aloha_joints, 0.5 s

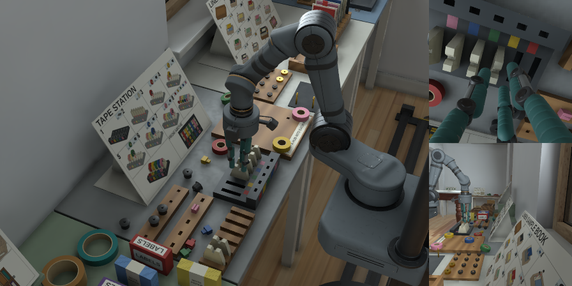R joints 20 -32 8 135 -11 44 -62, 447 -6 87, 0 0 -100, -88 47 0, 28. Torso joints 668. Base. Camera -16 1084 1232, 33 -67 -67, -90 -44 -1
[0.356, -0.555, 0.134, 2.348, -0.199, 0.761, -1.080, 0.22, 0.668, 0.000, 0.000, 0.000]

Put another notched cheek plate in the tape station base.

[0.142, -0.608, 0.045, 2.320, -0.235, 0.906, -0.850, 0.22, 0.668, 0.000, 0.000, 0.000]
